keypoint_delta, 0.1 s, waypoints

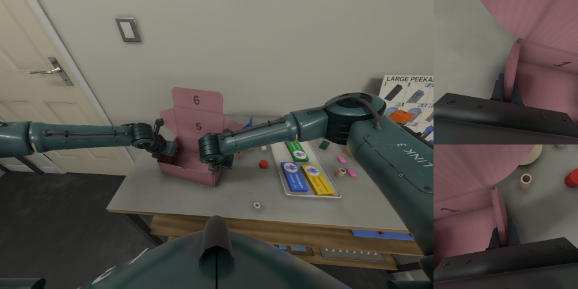R 15 448 367, 15 87 47, 96 0 -30, 9. L -187 452 427, 15 87 47, 96 -1 -29, 9. Base. Head 0 43. Camera 481, 0 68 73, 100 0 0

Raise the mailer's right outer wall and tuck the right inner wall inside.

R501500499502499502493500505 L497504500493500503510500498 B500500500 E501500
